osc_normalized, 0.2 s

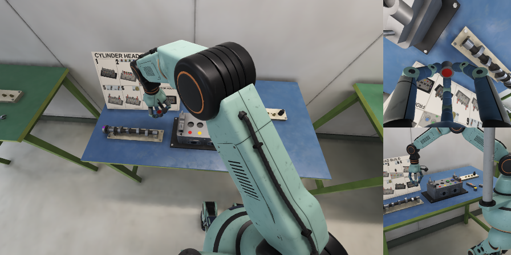R 451 399 130, 0 0 -100, -14 99 0, 25, tips 0 -21 146, 18 10 146, -18 10 146. Base. Camera 38 215 736, 49 3 -87, 7 -100 0

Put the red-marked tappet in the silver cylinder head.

[-0.052, -0.205, 0.184, 0.000, 0.002, -0.042, 0.86, 0.000, 0.000, 0.000, 0.000, 0.000, 0.000, 0.000, 0.000, 0.000, 0.000, 0.000, 0.000]
